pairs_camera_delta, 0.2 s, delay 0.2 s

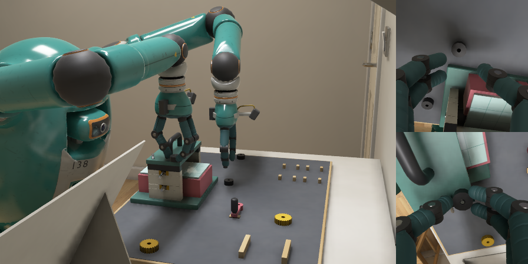R -53 49 1104, 3 96 28, 86 12 -50, 19, tips 0 -19 145, 12 15 146, -12 18 146. L 74 67 1231, 3 96 27, -16 27 -95, 35, tips 0 27 146, 12 -26 147, -12 -26 147. Base. Camera 1285, -2 -96 -27

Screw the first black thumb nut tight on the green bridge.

R: position x=-2 y=-22 z=-8 rotation rx=-0.1 ry=+0.0 rz=+0.1 grip=-2 thumb thumb_x=+0 thumb_y=+2 thumb_z=-1 index index_x=+0 index_y=+0 index_z=+0 middle middle_x=+0 middle_y=+0 middle_z=+0 | L: position x=+0 y=+0 z=+0 rotation rx=+0.0 ry=-0.5 rz=-0.1 grip=-1 thumb thumb_x=+0 thumb_y=+0 thumb_z=+0 index index_x=+0 index_y=+0 index_z=+0 middle middle_x=+0 middle_y=+0 middle_z=+0 | base forward=+0 left=+0 turn_left=+0.0
